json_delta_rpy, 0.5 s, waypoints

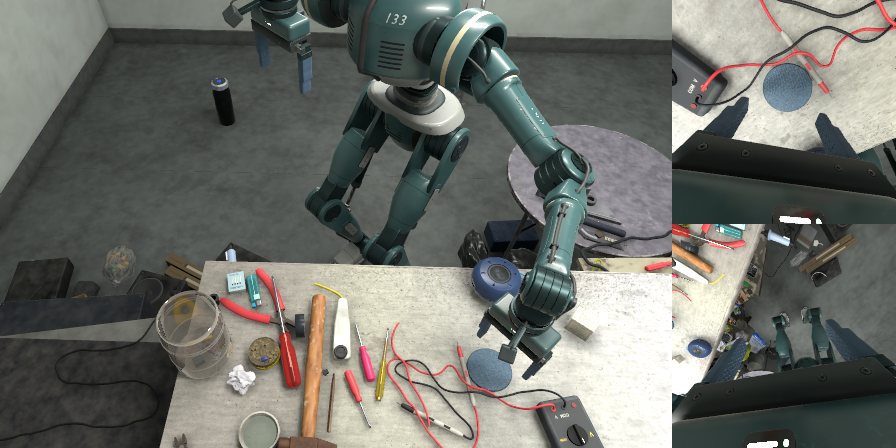R 415 40 1177, 0 0 -100, 0 -100 0, 110. L 405 632 871, 1 -1 -100, -7 -100 1, 94. Camera 898 690 1699, -44 -46 -77, -73 69 1

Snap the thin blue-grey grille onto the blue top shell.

{"right": {"position": {"x": -0.2, "y": -0.2, "z": 0.2}}, "left": {"position": {"x": 3.4, "y": 1.0, "z": 0.9}, "rotation": {"roll": 0.2, "pitch": 0.4, "yaw": -0.4}}}
